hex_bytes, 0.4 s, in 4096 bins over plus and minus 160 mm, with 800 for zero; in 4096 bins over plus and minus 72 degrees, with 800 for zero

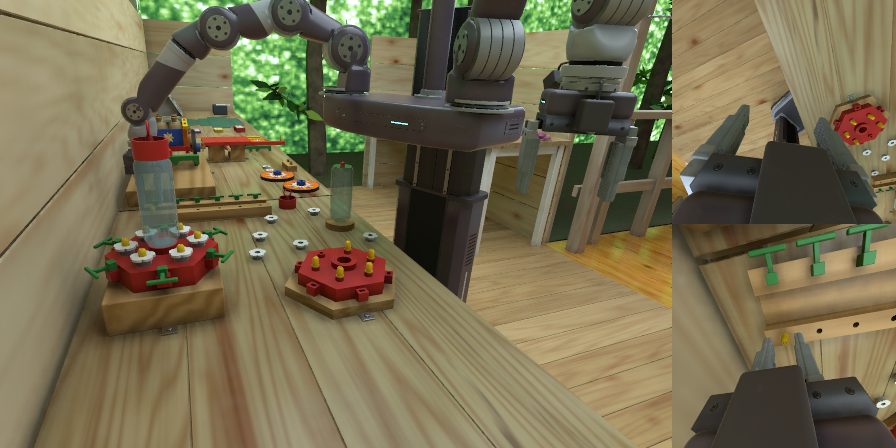R -468 337 991, 1 100 0, 94 -1 33, 30. L 312 138 519, 0 100 -1, -98 0 21, 94. Base. Camera 405, 1 37 93, 100 -4 0

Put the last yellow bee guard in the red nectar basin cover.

7E18028F7800800800AD3800800800800800800000800800800
